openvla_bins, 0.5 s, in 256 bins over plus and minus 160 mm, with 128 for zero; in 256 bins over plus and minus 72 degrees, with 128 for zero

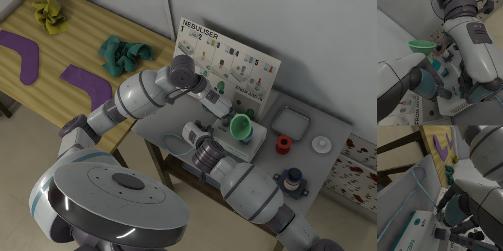R 66 17 1499, 47 -18 86, -81 -48 34, 0, tips 17 46 152, 26 72 155, 9 54 80. L 123 -27 1469, 28 36 89, -79 -44 42, 0, tips 21 -49 152, 25 -66 155, 9 -54 85. Base. Camera 2220, -9 -47 -88

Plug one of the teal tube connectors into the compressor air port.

98 171 119 129 126 129 0 127 119 133 126 136 132 128 130 127 119 151 141 128 128 128 0 128 128 128 128 128 128 128 128 128 128 128 128
